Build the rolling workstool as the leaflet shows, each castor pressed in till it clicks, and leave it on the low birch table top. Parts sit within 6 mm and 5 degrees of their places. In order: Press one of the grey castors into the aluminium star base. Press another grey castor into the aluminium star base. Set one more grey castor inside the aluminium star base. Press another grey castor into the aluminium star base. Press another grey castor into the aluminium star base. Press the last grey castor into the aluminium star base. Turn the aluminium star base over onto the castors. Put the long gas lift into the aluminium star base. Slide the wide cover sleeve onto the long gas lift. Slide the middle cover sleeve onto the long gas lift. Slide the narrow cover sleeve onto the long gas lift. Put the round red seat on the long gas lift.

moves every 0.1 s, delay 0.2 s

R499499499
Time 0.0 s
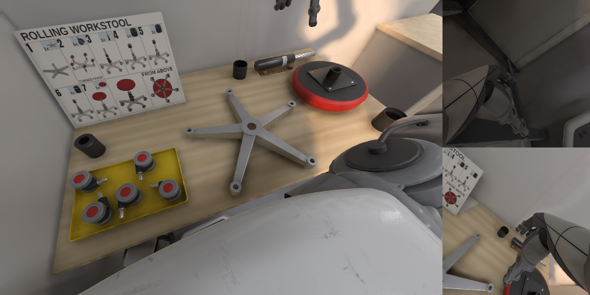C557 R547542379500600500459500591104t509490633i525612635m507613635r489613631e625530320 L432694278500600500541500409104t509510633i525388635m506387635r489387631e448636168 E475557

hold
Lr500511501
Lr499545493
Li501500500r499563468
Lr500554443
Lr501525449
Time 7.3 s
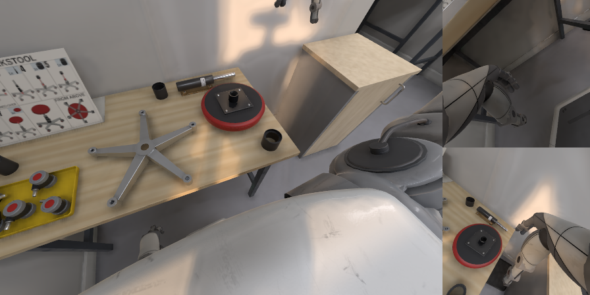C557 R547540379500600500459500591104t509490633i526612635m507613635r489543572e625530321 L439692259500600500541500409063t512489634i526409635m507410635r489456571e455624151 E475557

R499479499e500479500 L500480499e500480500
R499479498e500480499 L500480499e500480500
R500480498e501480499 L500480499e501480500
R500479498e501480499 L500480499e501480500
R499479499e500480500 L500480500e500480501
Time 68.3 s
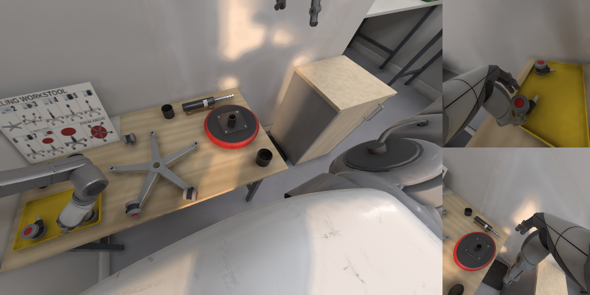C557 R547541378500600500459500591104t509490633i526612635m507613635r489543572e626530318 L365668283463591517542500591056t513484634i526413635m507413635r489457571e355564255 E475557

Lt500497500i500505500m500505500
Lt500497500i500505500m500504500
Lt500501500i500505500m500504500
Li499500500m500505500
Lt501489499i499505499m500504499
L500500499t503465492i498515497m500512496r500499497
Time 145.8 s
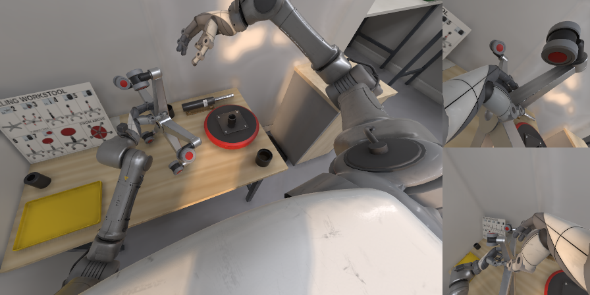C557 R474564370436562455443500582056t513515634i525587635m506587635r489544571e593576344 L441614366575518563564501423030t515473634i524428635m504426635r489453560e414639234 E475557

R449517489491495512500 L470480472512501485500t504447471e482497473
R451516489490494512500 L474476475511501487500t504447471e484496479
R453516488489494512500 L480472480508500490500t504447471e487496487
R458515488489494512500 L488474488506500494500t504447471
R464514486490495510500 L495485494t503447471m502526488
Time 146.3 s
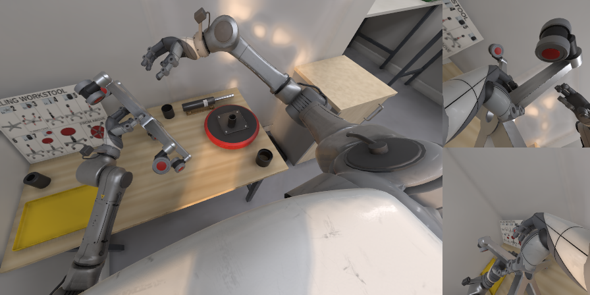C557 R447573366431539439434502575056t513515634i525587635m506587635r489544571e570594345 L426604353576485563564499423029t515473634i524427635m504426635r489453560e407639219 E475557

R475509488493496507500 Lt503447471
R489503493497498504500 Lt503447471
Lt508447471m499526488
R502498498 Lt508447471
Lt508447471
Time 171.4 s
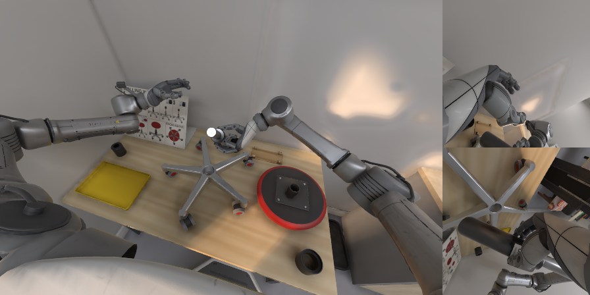C549 R498612361409518537483565426042t514523634i526581635m506580635r489547560e599596294 L464581393593484468468499405054t513485634i526414635m506414635r489456572e369566311 E516549

R488503492483503505500t505553474
R490504493483502505500t505553474
R491506494483502505500t505553474
R491507494483502504500t505553474e480512499
R492508495483501504500t505553474e480511499
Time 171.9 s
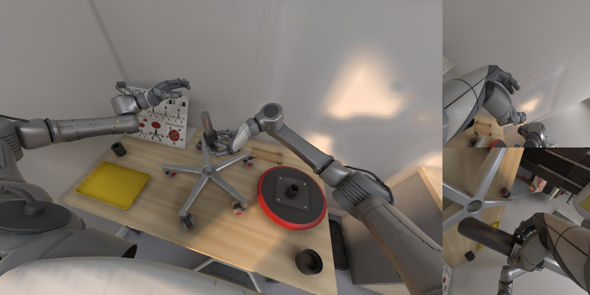C549 R491615358409522536473535410042t514523634i526581635m507580635r489547560e592602294 L464581393593484468468499405054t513485634i526414635m506414635r489456572e369566311 E516549

R493510495483501504500t505553474
R495517496485501503500t505553474
R496521496489500502500t505553474
R497514497494500502500t505553474
R499504497t505553474m499470488
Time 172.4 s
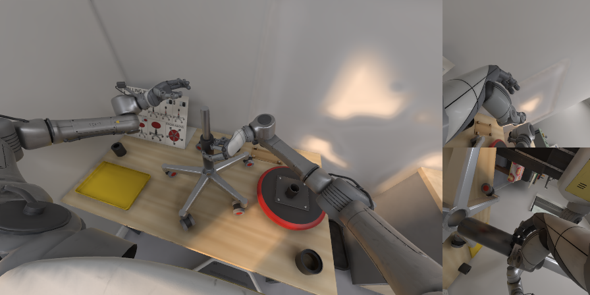C549 R487624356408526530470504405042t514523634i526581635m507580635r489547560e583608293 L464582394593484468468499405054t513485634i526414635m506414635r489456572e369566311 E516549

Rt505553474
R502497498t505553474
Rt505553474
Rt505553474
R500497498500500499500t505553474
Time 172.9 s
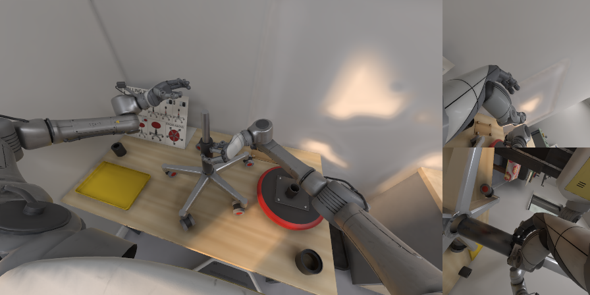C549 R486627356408526530469500405042t514523634i526581635m507580636r489547560e580610292 L464582393593484468468499405054t513485634i526414635m506414635r489456572e369566311 E516549

R499497499500500498500t505553474
R498498500500500497500t505553474
R499502500t505553474
R500506499t505553474
R501510498t505553474
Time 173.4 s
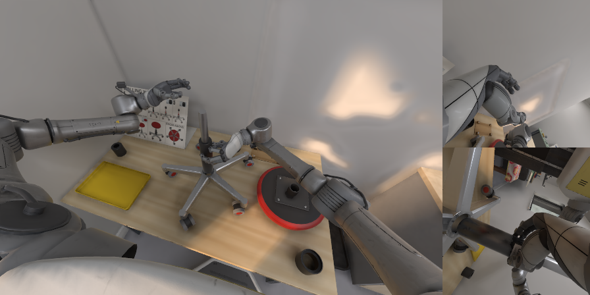C549 R486628356409529529470501405042t514522634i526581635m507580636r489547560e580609293 L464582394593484468468499405054t513485634i526414635m506414635r489456572e369566311 E516549

R501513498t505553474
R501515498t505553474
R501515498t505553474
R501514498t505553474
R501513498t505553474
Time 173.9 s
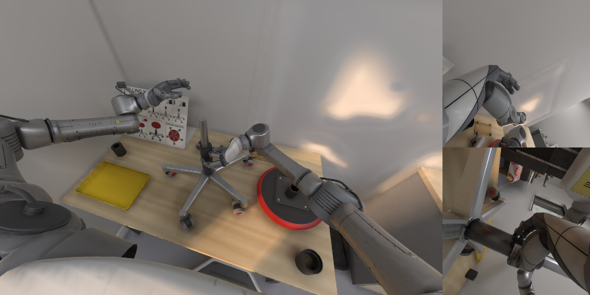C549 R486636356409529529470501405042t514523634i526581635m507580636r489547560e578611292 L464582394593484468468499405054t513485634i526414635m506414635r489456572e369566311 E516549

R501507498t505553474
R501501499t504553474
Rt505554474m499471488
Rt505554474
Rt505554474
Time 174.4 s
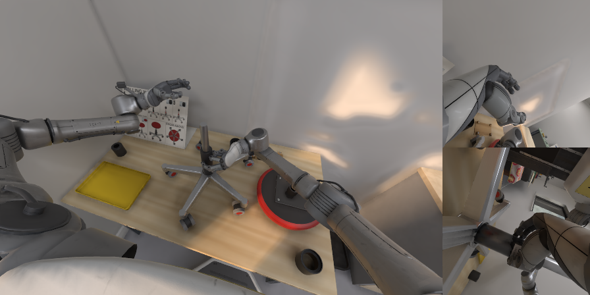C549 R486641356409528529470501405042t514522634i526580635m507580636r489547560e576612292 L464582394593484468468499405054t513485634i526414635m506414635r489456572e369566312 E516549

Rt504554474
R500501498t502543484i497477494m499478492
R500500499t500516497i499492499m500492498
R500499499t500499500i500501500m500500501
Rm500501500
Ri500501500
Rt500500499m500500499
Rt500498500i500502500m500502500
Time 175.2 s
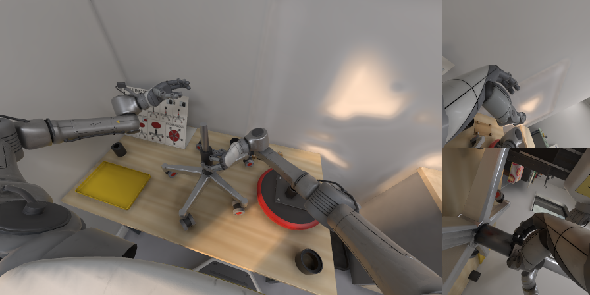C549 R485641356409529529469501405047t513520634i526583635m508582636r489547560e576612292 L464582394593484468468499405054t513485634i526414635m506414635r489456572e369566312 E516549

R504499498t499495500i500506500m500506500r500498503
R520499493t499492500i500510500m499509500r500498504
R539498487t500497500i500505500m499504499r500497508
R547498483499500500500t500497500i500505500m499504499r500498507
R544499483498501499500t499496500i499506500m500506500r500499506
R530499486493504497500t499493500i499509500m500509500
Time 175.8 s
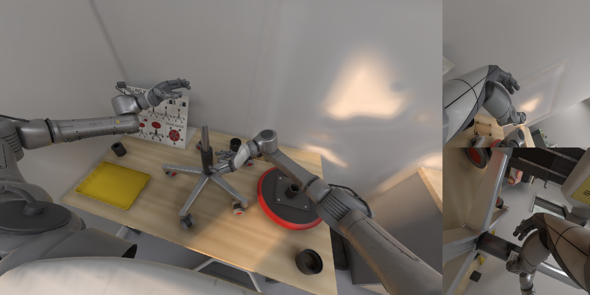C549 R497641353409529530469501405061t513513634i526591635m507589635r489544567e583614288 L464582394593484468468499405054t513485634i526414635m506414635r489456572e369566312 E516549

R517498489487506495500t499491500i500510500m500510500
R511498490485508494500t498490500i500511500m500511500r500500501
R512498490485508494500t498490500i500509500m500510500
R515498488485508494500m500506500
R516498487485509495500i500501500m500501500
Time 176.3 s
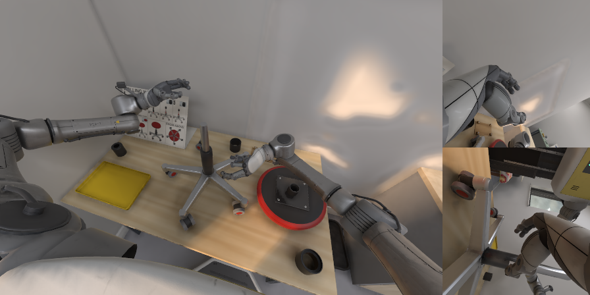C549 R509641346416542533458486410087t511502634i526606636m507603635r489544571e598615280 L464582394593484468468499405054t513485634i526414635m506414635r489456572e369566312 E516549

R517499486485509495500i500499500
R518499485484509495500i500498500m500498500
R519499485484508496500i500497500
R521499484485508496500
R523500483485509496500
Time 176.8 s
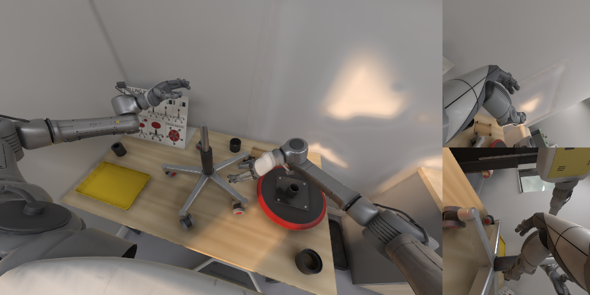C549 R519641340426560531441466426094t510497634i525607636m507606635r489544571e608614272 L464582394593484468468499405054t513485634i526414635m506414635r489456572e369566312 E516549

R524500482485509496500
R524500482485509497500
R524501481484509497500
R525501481484510497500e518496477
R527501480485510498500
